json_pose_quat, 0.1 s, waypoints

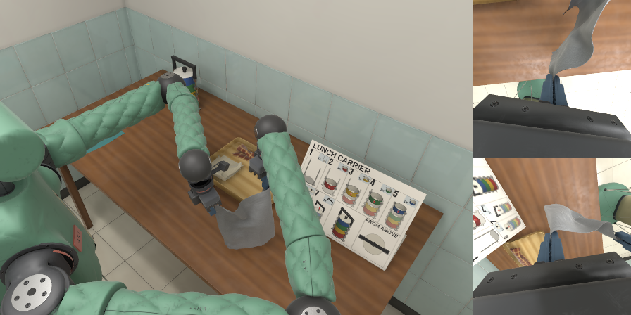R 709 -80 1095, 0 0 -100, -97 -24 0, 2. L 531 -56 1042, 17 0 -99, 5 -100 0, 2. Base. Camera 277 -745 1931, 33 66 -68, 89 -45 -1
{"right": {"position": [0.709, -0.080, 1.095], "rotation": [0.002, 0.786, -0.618, 0.000], "gripper": 0.002}, "left": {"position": [0.531, -0.056, 1.042], "rotation": [0.000, -0.996, -0.024, -0.085], "gripper": 0.002}, "base": [0.000, 0.000, 0.000]}

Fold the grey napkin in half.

{"right": {"position": [0.715, -0.059, 1.088], "rotation": [-0.001, 0.747, -0.665, -0.002], "gripper": 0.004}, "left": {"position": [0.528, -0.058, 1.048], "rotation": [0.001, -0.996, -0.068, -0.061], "gripper": 0.004}, "base": [0.001, 0.000, 0.000]}
